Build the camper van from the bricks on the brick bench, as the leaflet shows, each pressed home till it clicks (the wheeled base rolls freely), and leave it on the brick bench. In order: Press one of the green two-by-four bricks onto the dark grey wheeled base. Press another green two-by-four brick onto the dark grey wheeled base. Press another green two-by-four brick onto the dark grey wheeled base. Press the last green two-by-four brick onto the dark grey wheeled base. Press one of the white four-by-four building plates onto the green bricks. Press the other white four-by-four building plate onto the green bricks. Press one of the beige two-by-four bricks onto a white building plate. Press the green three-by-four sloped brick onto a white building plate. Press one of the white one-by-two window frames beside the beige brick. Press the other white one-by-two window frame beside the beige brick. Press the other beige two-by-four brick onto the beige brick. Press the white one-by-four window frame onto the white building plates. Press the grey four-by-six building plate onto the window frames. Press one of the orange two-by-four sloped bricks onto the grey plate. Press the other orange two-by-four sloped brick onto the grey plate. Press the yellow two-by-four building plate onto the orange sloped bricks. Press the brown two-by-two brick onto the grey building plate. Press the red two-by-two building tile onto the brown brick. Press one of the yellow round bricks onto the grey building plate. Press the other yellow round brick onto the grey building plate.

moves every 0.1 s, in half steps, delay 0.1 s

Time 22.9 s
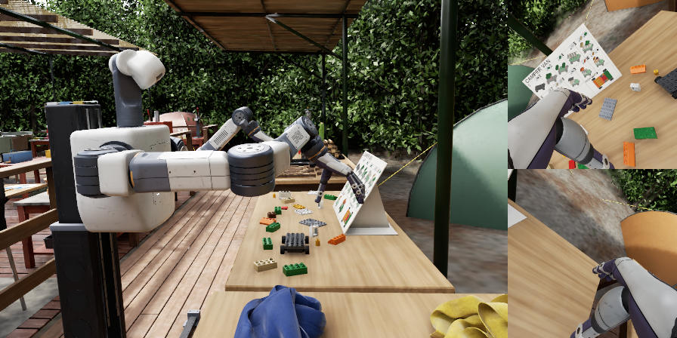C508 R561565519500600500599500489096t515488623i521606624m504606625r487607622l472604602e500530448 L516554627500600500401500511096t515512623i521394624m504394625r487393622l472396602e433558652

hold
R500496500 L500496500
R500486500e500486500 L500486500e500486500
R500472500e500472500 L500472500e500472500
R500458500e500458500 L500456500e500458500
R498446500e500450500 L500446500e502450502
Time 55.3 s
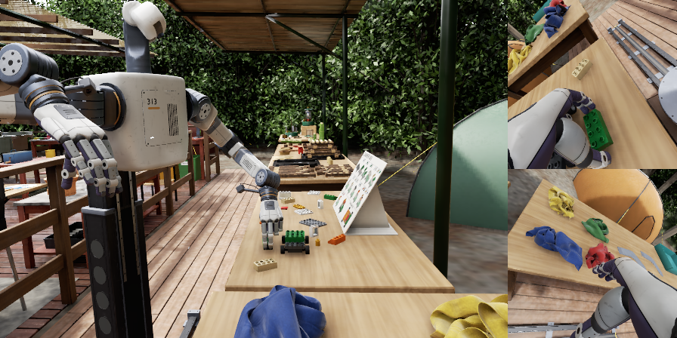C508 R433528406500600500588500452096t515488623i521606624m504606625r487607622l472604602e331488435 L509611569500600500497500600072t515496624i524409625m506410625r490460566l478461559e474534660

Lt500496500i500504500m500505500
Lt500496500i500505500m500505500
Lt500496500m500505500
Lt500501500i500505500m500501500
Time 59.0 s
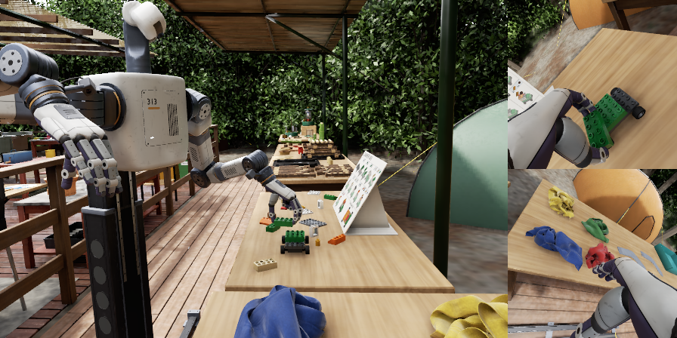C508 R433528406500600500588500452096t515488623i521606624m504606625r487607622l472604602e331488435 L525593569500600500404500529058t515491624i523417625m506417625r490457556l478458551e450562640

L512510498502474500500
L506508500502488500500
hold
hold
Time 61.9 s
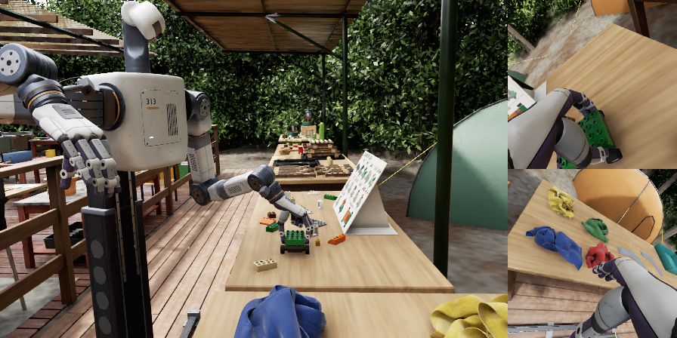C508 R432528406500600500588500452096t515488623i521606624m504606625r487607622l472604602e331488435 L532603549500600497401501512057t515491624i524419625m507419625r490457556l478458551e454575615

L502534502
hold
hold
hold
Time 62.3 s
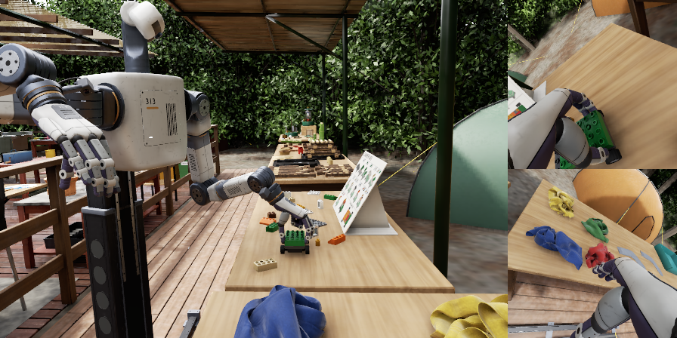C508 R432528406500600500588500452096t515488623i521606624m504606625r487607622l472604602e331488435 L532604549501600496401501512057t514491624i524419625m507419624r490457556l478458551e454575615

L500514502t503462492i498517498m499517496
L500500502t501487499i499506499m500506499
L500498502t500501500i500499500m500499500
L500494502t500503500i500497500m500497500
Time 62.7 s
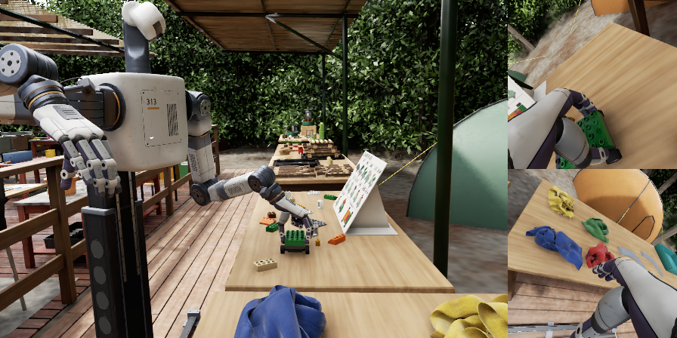C508 R433528406500600500588500452096t515488623i521606624m504606625r487607622l472604602e331488435 L532604549500600497401500512058t514492624i524419625m507419625r490457556l478458551e454575615

L498480506t500504500i500495500m500495500
L496464512500494500500t501514499i500483500m500483500r500501502l501502502e508496506
L493458538500480500500t501517499i500480500m500479501r500502506l500501503
L485460568500464500500t500512499i500486500m500486500r500501505l501502506
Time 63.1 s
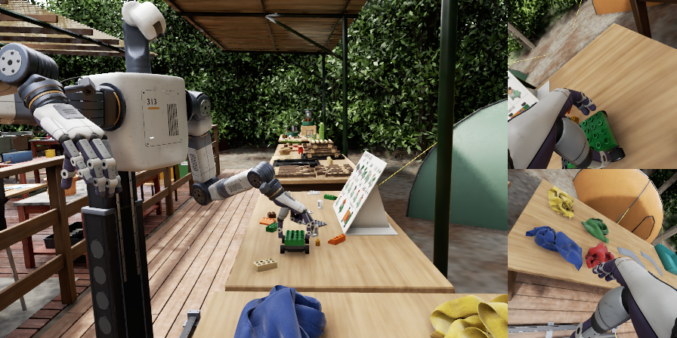C508 R433528406500600500588500452096t515488623i521606624m504606625r487607622l472604602e331488435 L531599551500600497401500510080t515502624i524407626m507407625r490458557l479459552e454575615

L475474602502446500500t500504500r500501503l500501504
L470488624502436500500r500500502
L468498638502430502500r500500502l500500502
L468500640502428502500t500499500r500500502
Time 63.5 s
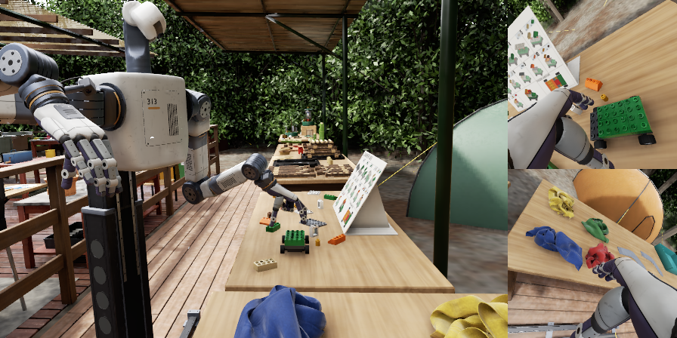C508 R433528406500600500588500452096t515488623i521606624m504606625r487607622l472604602e331488435 L527595571501600497403500475096t515510624i524398625m507398625r490459562l478460557e445574618

L468502642504426502500r500500502e438490503
L468502640504426502500t500499500r500500502l500500501e456486519
L470502632504430502500r500500502l500500501e472484526
L474500620502436500500e478488516
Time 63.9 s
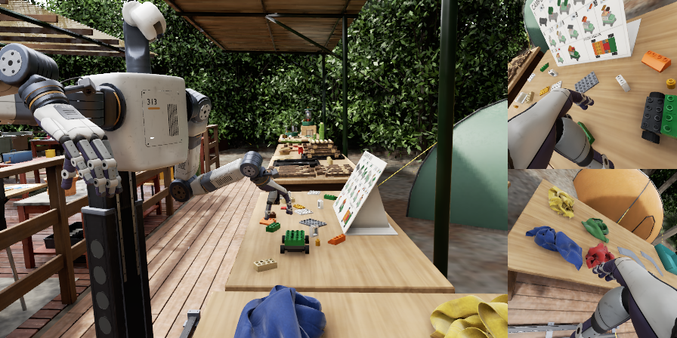C508 R433528406500600500588500452096t515488623i521606624m504606625r487607622l472604602e331488435 L521595598501600499426500433096t515509624i524398625m507398625r490459565l478460558e432571620

L481502594502450500500e482494502
L485502566502466502500
L492500534502482502500
hold
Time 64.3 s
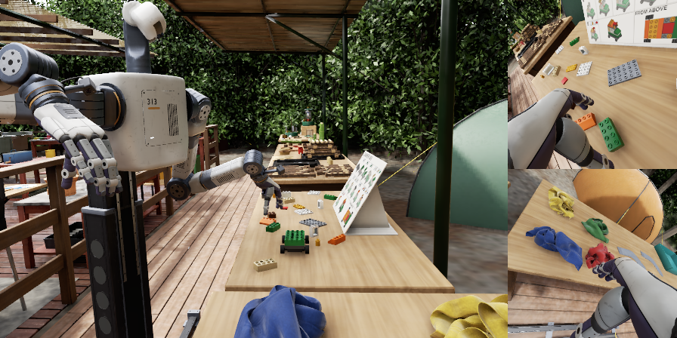C508 R433528406500600500588500452096t515488623i521606624m504606625r487607622l472604602e331488435 L517595614500600499449500414096t515509624i524398625m507398625r490459566l478460559e428570621

hold
hold
L502512500t500493500i500505500m500506500e500496508
L502524498e500492516
L502542498502502502500t500494501i500505500m500506501e498488526
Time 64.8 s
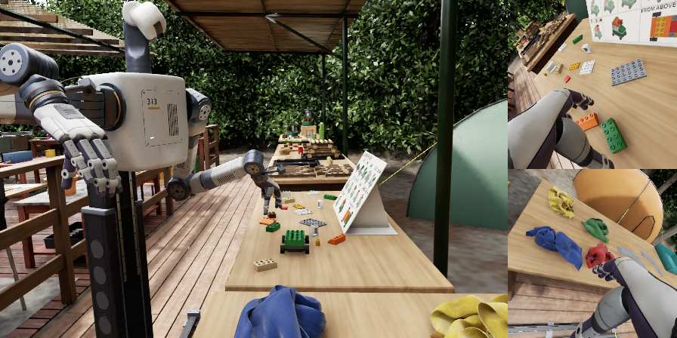C508 R433528406500600500588500452096t515488623i521606624m504606625r487607622l472604602e331488435 L517595615500600500451500413093t515507624i524399626m507399625r490459566l478460559e428570621

L502552498t500496500i500504499m500505500e496490518
L500558500t500498500i500502500m500501500e490496506
L500556500t500488501i500504501m500505500r500500499l501500500e488500496
L500544500t500499500i500502500m500501500r500501501
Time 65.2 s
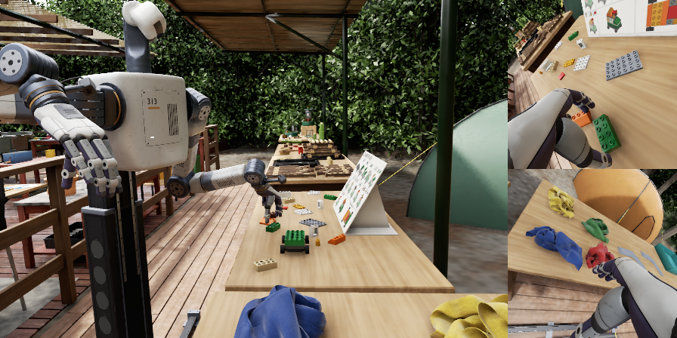C508 R433528406500600500588500452096t515488623i521606624m504606625r487607622l472604602e331488435 L517604615499600501450500413079t515500624i524406625m507406625r490459566l478460559e428568625

L500532500l501501501
L500516500
hold
L500500500
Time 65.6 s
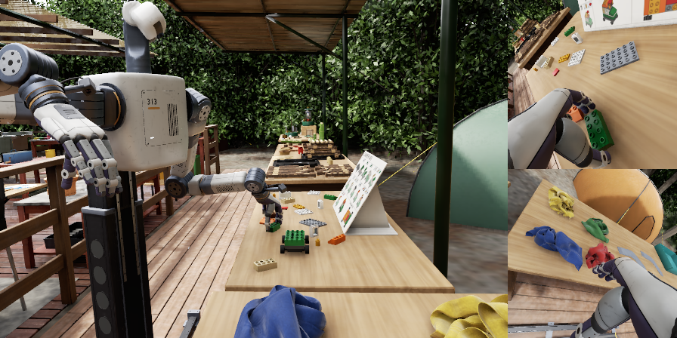C508 R433528406500600500588500452096t515488623i521606624m504606625r487607622l472604602e331488435 L517611615499600501450500413075t515498625i524408625m507407625r490460566l479461560e427568624

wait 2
Lt500495500i500506500m500505500
hold
Li500506500m500505500
Lt500496500i500506500m500505500
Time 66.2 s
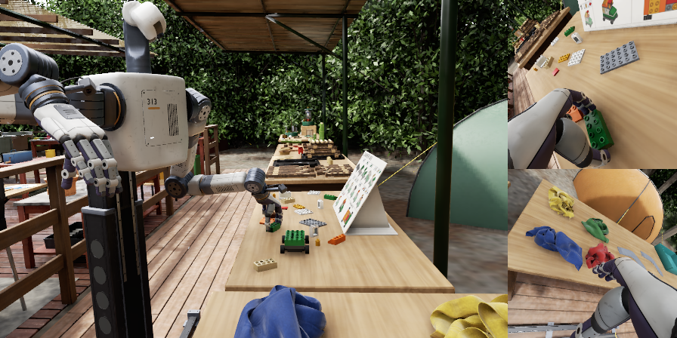C508 R433528406500600500588500452096t515488623i521606624m504606625r487607622l472604602e331488435 L517611615500600501450500413067t515495624i524413625m507411625r490460567l479461560e427568624

Lt500496500i500506500m500505500
Lt500496500i500506500m500505500
Lt500501500i500500501m500505500
Lt500499500i500501500m499500500
Lt500491500i500504500m500502500r500499499l500499499
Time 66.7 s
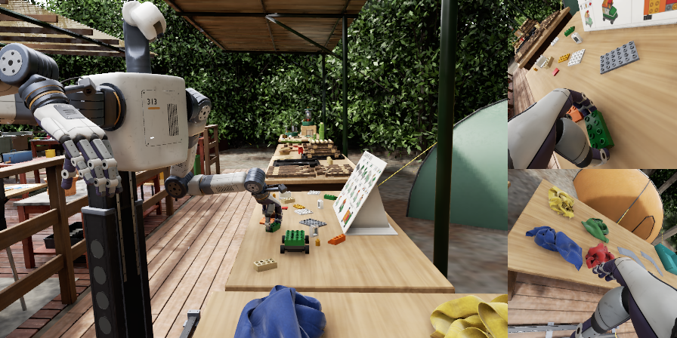C508 R433528406500600500588500452096t515488623i521606624m504606625r487607622l472604602e331488435 L517611615500600501450500413061t515493624i524417625m507417625r490460567l479461560e427568624

Lt501482499i499508499m500506499r500500497l500500497
Lt501477498i499511499m500509498
Lt501479498m500510498r500500497l501500497
L500498500t501479498i499512499m500511498r500500497l501499497
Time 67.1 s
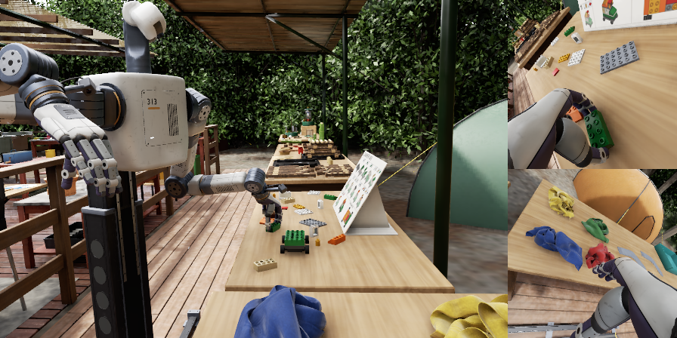C508 R433528406500600500588500452096t515488623i521606624m504606625r487607622l472604602e331488435 L517611615500600501450500413058t515491624i524418625m506417625r490460564l479461557e427568624

L500494500r500500497
L500488500r500500497l500500498
L500480500r500500497l500500498
L500470500
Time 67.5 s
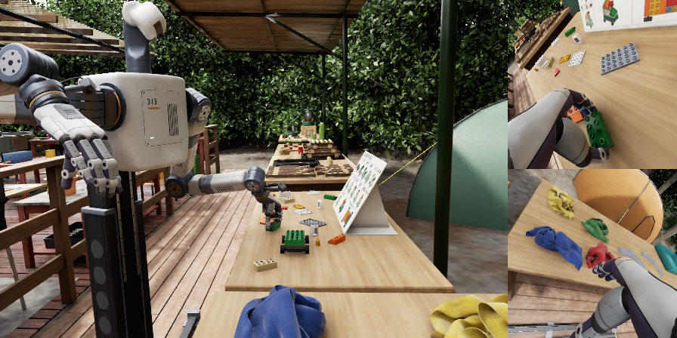C508 R433528406500600500588500452096t515488623i521606624m504606625r487607622l472604602e331488435 L517610615500600501450500413058t515491625i524418625m507418625r490460560l479460554e427568624

L500460500r500499497l500499498
L500454500
L500452500e514500510
L500456500r499499499l500499499e514500510
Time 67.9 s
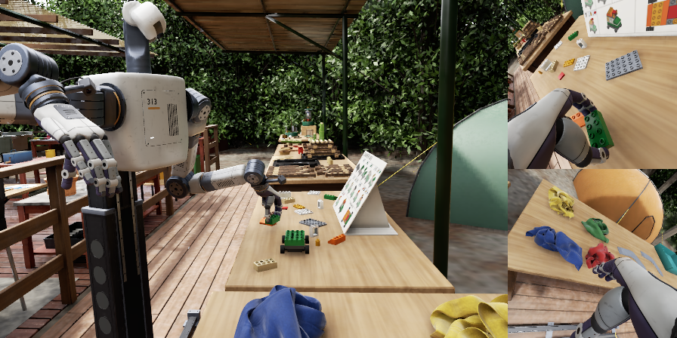C508 R433528406500600500588500452096t515488623i521606624m504606625r487607622l472604602e331488435 L517602615500600501450500413058t515491625i524418625m507418625r490459557l479459552e428568624

L500466500e512500508
L500480500
Lr500498499
hold
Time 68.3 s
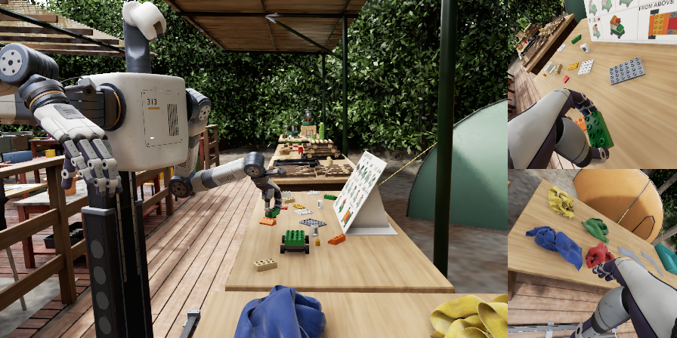C508 R433528406500600500588500452096t515488623i521606624m504606625r487607622l472604602e331488435 L517596615500600501450500413058t515491625i524418625m507418625r490459557l478459551e430568626

hold
L504500490500512500500
L510500478500526500500
L517500462500544500500
L523500452500558500500e511476546
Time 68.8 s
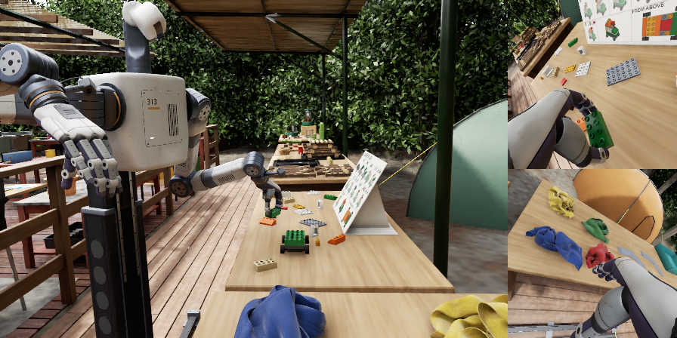C508 R433528406500600500588500452096t515488623i521606624m504606625r487607622l472604602e331488435 L518596613499600501444500417058t515491625i524418625m507418625r490457556l478459551e430568627

L527500442498570500500e517468558
L527500436498576500500e525464564
L527500434498580500500t502478498e535464562
L527500434498578498500e545462561
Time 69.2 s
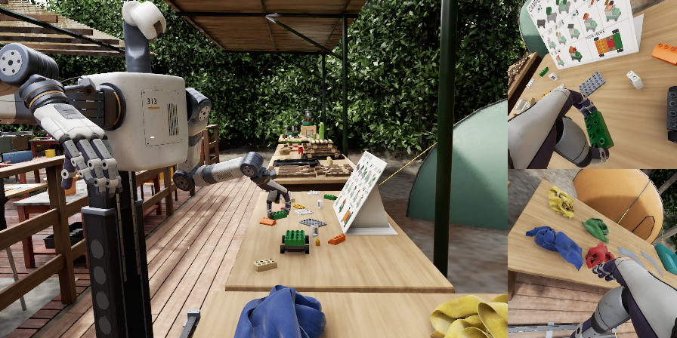C508 R433528406500600500588500452096t515488623i521606624m504606625r487607622l472604602e331488435 L523596603500600501414500448058t515491625i524418625m507418625r490457556l478459551e433562636

L527500438498576498500
L525500446498566500500
L519498458498552500500
L516498470498536500500
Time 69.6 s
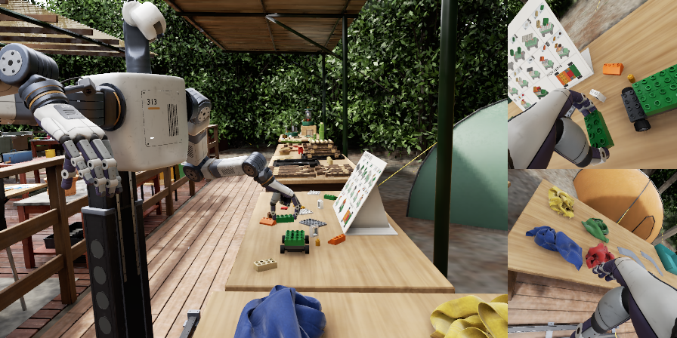C508 R433528406500600500588500452096t515488623i521606624m504606625r487607622l472604602e331488435 L528597591500600501400500495058t515491625i524418625m507418625r490457556l478459551e443555647

hold
L502500494
hold
L500500500
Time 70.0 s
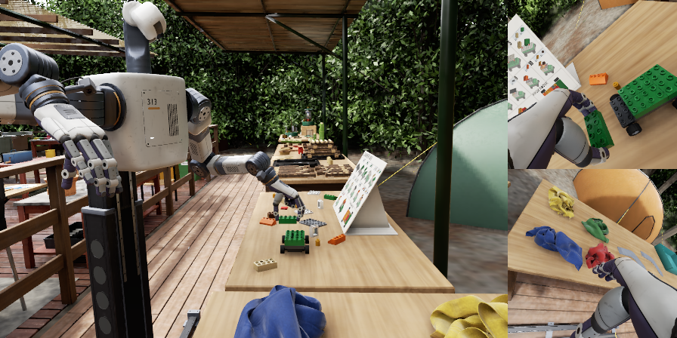C508 R433528406500600500588500452096t515488623i521606624m504606625r487607622l472604602e331488435 L530596587500600500401500511058t515491625i524418625m507418625r490457556l478459551e448553650

hold
L506502490500502500500
L512506472
L517510458
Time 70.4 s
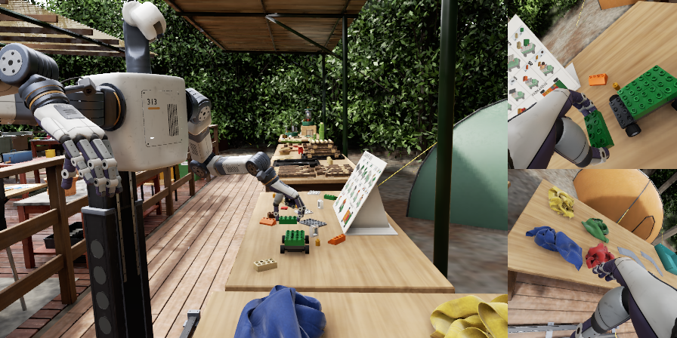C508 R433528406500600500588500452096t515488623i521606624m504606625r487607622l472604602e331488435 L530597586500600500401500512058t515491625i524418625m507418625r490457556l478459551e448553650

L521514452
L519514454
L517512460
L512512470
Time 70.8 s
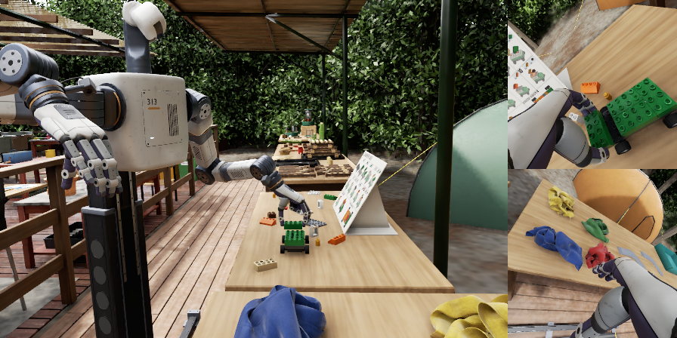C508 R433528406500600500588500452096t515488623i521606624m504606625r487607622l472604602e331488435 L534599577500600500401500512058t515491625i524418625m507418625r490457556l478459551e454559643

L506516480
L500516490
L498514494
L500510498
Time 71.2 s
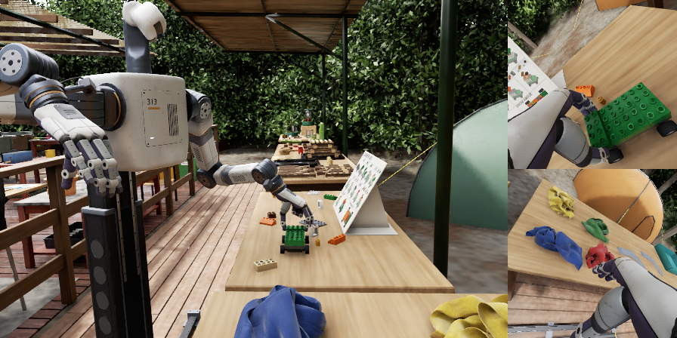C508 R433528406500600500588500452096t515488623i521606624m504606625r487607622l472604602e331488435 L535602573500600500401500512058t515491625i524418625m507418625r490457556l478459551e456562639

L500506498
hold
hold
hold
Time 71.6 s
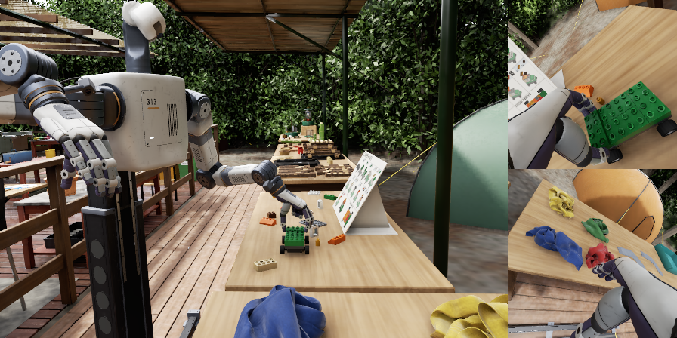C508 R432528406500600500588500452096t515488623i521606624m504606625r487607622l472604602e331488435 L535602573500600500401500512058t515491625i524418625m507418625r490457556l478459551e456563639

hold
hold
L498500502t503466494i499517498m499515497
L496500502t504454487i498523495m499521494
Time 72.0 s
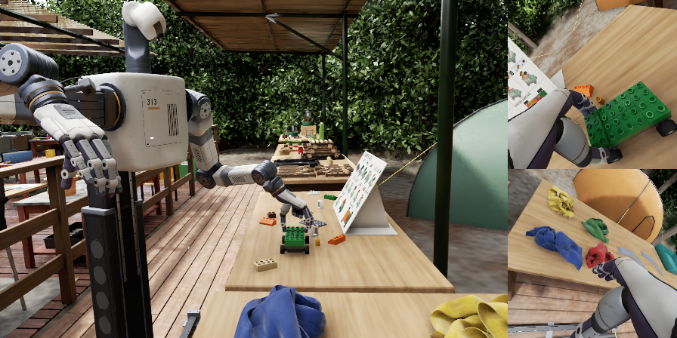C508 R433528406500600500588500452096t515488623i521606624m504606625r487607622l472604602e331488435 L535603573500600500401500512058t515491625i524418625m507418625r490457556l478459551e456563639

Lt504453486i498524495m499522494
L498504500t504453486i498526495m499523494
L500510500
L500516500
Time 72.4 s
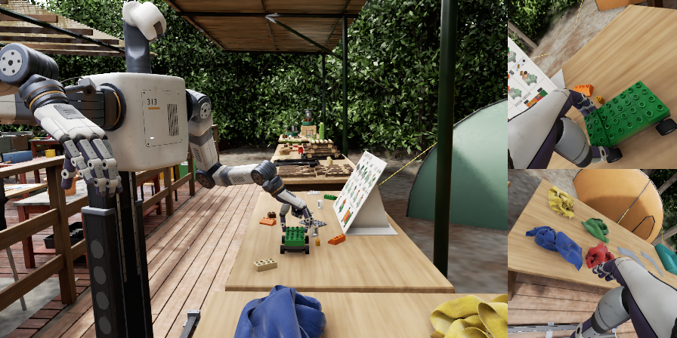C508 R433528406500600500588500452096t515488623i521606624m504606625r487607622l472604602e331488435 L534603573500600500401500512057t515490625i524418625m506418625r490457556l478459551e455562639

L500520500
L500524500
L500530502
L500532504
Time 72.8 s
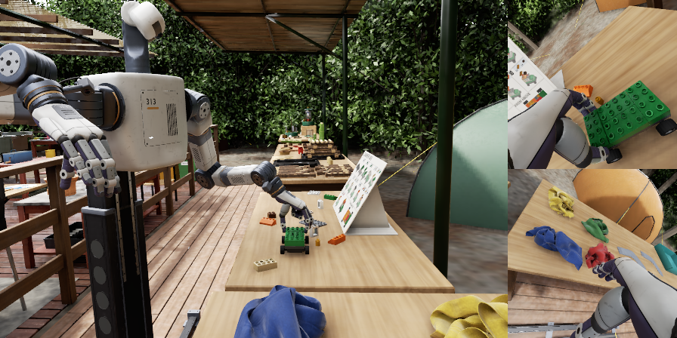C508 R432528406500600500588500452096t515488623i521606624m504606625r487607622l472604602e331488435 L535603573501600500401501512057t515490624i524419625m506418625r490457556l478459551e455563639

L500528504
L500528504
hold
hold
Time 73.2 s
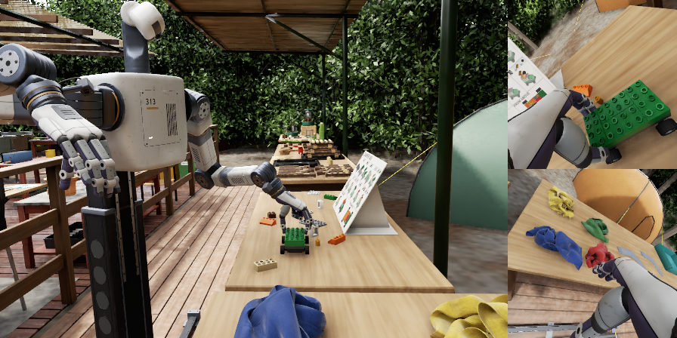C508 R432528406500600500588500452096t515488623i521606624m504606625r487607622l472604602e331488435 L535604573501600499401501512057t515491624i524419625m506419625r490457556l478459551e455563638

hold
L500512504t501475497i499512499m500511498
L500500504t500499500i500500501m500501500
L500496502t500502500i500498500m500498500
L500494502t500504500i500496500m500496500e504494506
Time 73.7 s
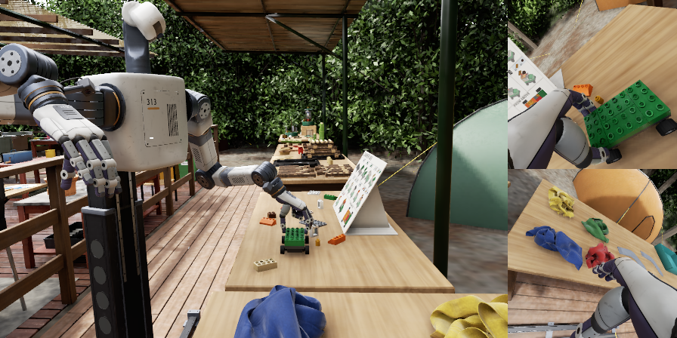C508 R433528406500600500588500452096t515488623i521606624m504606625r487607622l472604602e331489435 L535604573500600500401500512060t515493624i524418626m506418625r490457556l478459551e455563639

L498482506t500509499i500490499m500490500r500501502l500501502e506490510
L502472514498498500500t500520498i500479499m500477500r500502504l500501504e504486516
L509472544496494500500i500482499r500501503l500501503e492476532
L519480578492488500500t500511499i500490500m500487500r500501506l501501505e479460548
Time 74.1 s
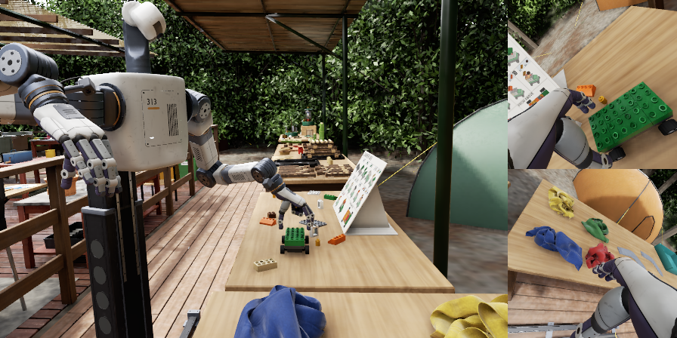C508 R433528406500600500588500452096t515488623i521606624m504606625r487607622l472604602e331488435 L535600575500600499401500511091t515507624i524401625m506401625r490459559l478460554e456561640

L526488616488484500500i500496499e461446563
L528494640486480500500t500499500r500501505l501501504
L530498652484480500500r500500502l500500502
L530498650484480500500r500500502
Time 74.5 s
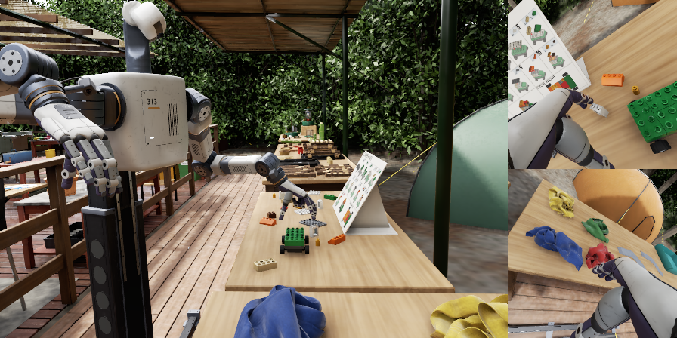C508 R433528406500600500588500452096t515488623i521606624m504606625r487607622l472604602e331488435 L539598597500600491400500500096t515512623i524394624m506394625r490460565l479461559e449552651

L532498650484480498500l500500501
L530498650486480498500
L530500652486480498500
L530500650486478498500
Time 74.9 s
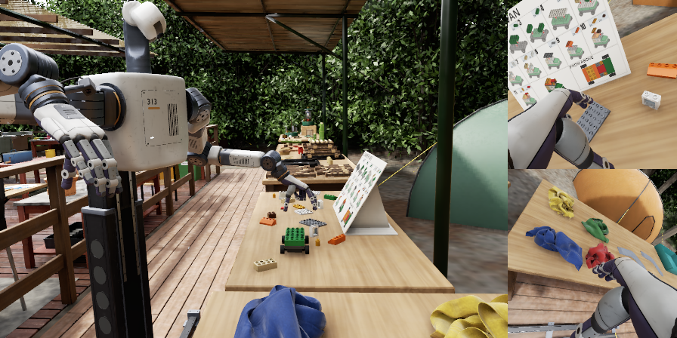C508 R433528406500600500588500452096t515488623i521606624m504606625r487607622l472604602e331488435 L545597625502598481401500487096t515512623i524394624m506394625r490460566l479461560e442542659

L530500652486478496500
L530500648486480496500
L528500642486480496500
L526500630486482496500
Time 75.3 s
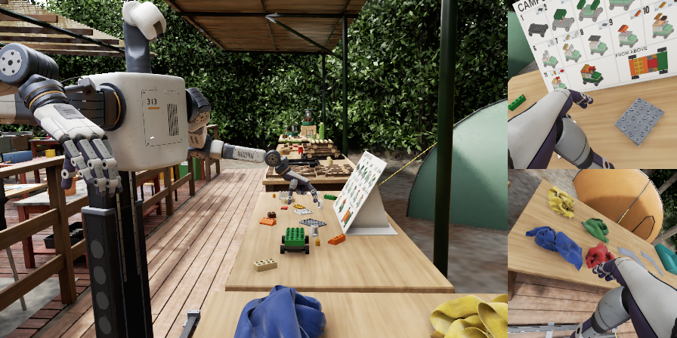C508 R433528406500600500588500452096t515488623i521606624m504606625r487607622l472604602e331488435 L551597654507596472403500474096t515512623i524394624m506394625r490460566l479461560e442535663

L521498604490484496500
L515498570494490496500e520498502
L506500534
hold
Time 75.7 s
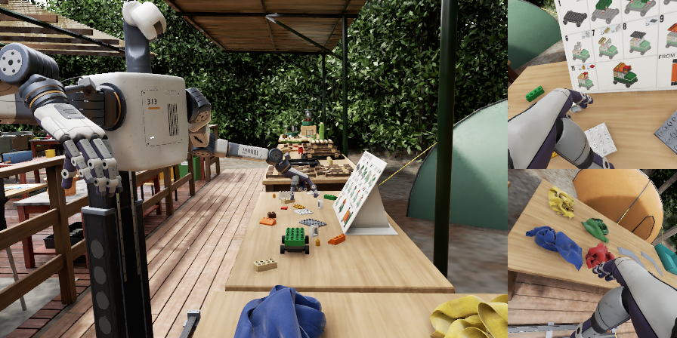C508 R433528406500600500588500452096t515488623i521606624m504606625r487607622l472604602e331488435 L555597672513593466406500466096t515512623i524394624m506394625r490460566l479461560e447534664

hold
hold
hold
hold
Li498500500m500505500
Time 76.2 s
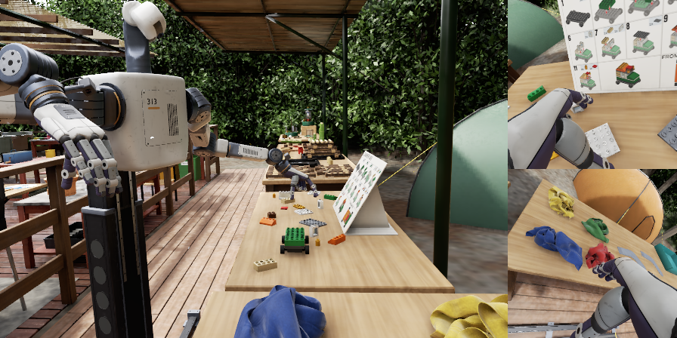C508 R433528406500600500588500452096t515488623i521606624m504606625r487607622l472604602e331488435 L555597673513593466406500465096t515512623i524394624m506394625r490460566l479461560e447534664

Li496500500m499529496
Li493500500m499554477
Li493501500m500553460
Li495501500m500533455
